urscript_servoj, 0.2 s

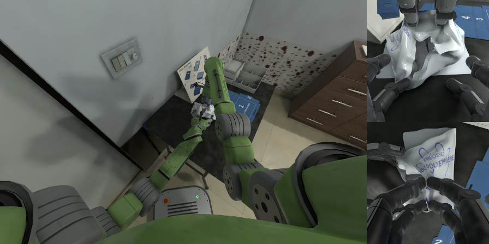R joints 2 21 67 15 48 -131 74, 614 -215 840, 0 0 -100, 89 -46 0, 0, tips 18 -8 149, 18 6 147, -18 7 148, -18 -8 148. L joints -45 -11 45 61 -18 -40 131, 564 -191 779, 80 -42 -42, -47 -88 -2, 99, tips 18 58 147, 18 -57 147, -18 -32 146, -18 36 147. Torso joints 591. Base. Head -7 56. Camera 101 -9 1426, 55 -7 -83, -12 -99 0
servoj([0.0301, 0.3697, 1.1779, 0.2693, 0.8291, -2.2880, 1.2837]) # right
rq_move(255) # right
set_thumb([0.018, -0.008, 0.149]) # right
set_index([0.018, 0.006, 0.147]) # right
set_middle([-0.018, 0.007, 0.148]) # right
set_ring([-0.018, -0.008, 0.148]) # right
servoj([-0.7856, -0.1930, 0.7905, 1.0664, -0.3102, -0.7047, 2.2791]) # left
rq_move(55) # left
set_thumb([0.018, 0.058, 0.147]) # left
set_index([0.018, -0.057, 0.147]) # left
set_middle([-0.018, -0.032, 0.146]) # left
set_ring([-0.018, 0.036, 0.147]) # left
set_torso([0.591])
set_base([0.000, 0.000, 0.0000])
set_head([-0.1183, 0.9793])

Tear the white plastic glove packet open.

servoj([0.0351, 0.3920, 1.1272, 0.2770, 0.8084, -2.2540, 1.2581]) # right
set_thumb([0.018, 0.023, 0.130]) # right
set_index([0.018, -0.030, 0.122]) # right
set_middle([-0.018, -0.031, 0.122]) # right
set_ring([-0.018, 0.032, 0.121]) # right
servoj([-0.7789, -0.1942, 0.7755, 1.0488, -0.2923, -0.6998, 2.2893]) # left
rq_move(54) # left
set_thumb([0.018, 0.057, 0.147]) # left
set_middle([-0.018, -0.036, 0.147]) # left
set_torso([0.590])
set_head([-0.1156, 0.9795])
